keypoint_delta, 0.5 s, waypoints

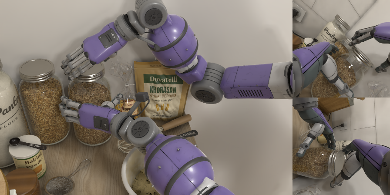R -141 425 685, -49 75 43, -67 -1 -75, 96, tips 16 -12 123, 21 106 124, 4 106 125, -13 107 121. L -134 500 647, -22 22 95, 98 5 22, 96, tips 15 27 114, 21 -121 115, 4 -121 116, -13 -122 112. Camera 1583, 1 61 79, 100 -2 0

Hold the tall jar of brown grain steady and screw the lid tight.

R500502500500500500500500500t500500501i500500499m500500500r500500500 L497501516494502500503502501t500500500i500500500m500500500r500500500
